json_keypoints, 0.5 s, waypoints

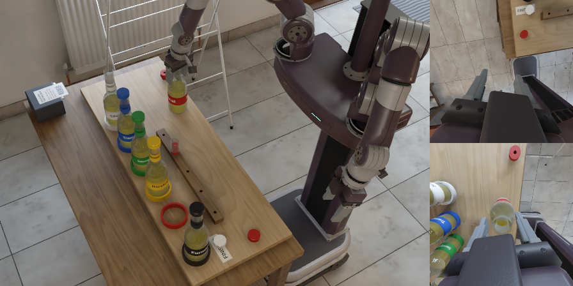R 368 -438 197, 4 -17 -98, -98 -21 0, 60. L 305 345 336, 19 -8 -98, -35 -94 1, 60. Base. Camera 986 795 1478, -35 -53 -77, -86 51 4
{"right": {"points": [363.3, -417.7, 314.9, 407.0, -429.9, 196.8, 328.4, -446.7, 196.8]}, "left": {"points": [281.9, 354.5, 453.7, 290.5, 307.8, 336.4, 318.6, 382.8, 336.0]}, "base": [0.0, 0.0, 0.000]}

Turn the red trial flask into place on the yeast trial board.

{"right": {"points": [363.6, -418.5, 315.1, 390.3, -434.1, 196.9, 345.1, -443.7, 197.0]}, "left": {"points": [282.1, 354.5, 453.7, 290.7, 307.8, 336.4, 318.7, 382.7, 335.9]}}
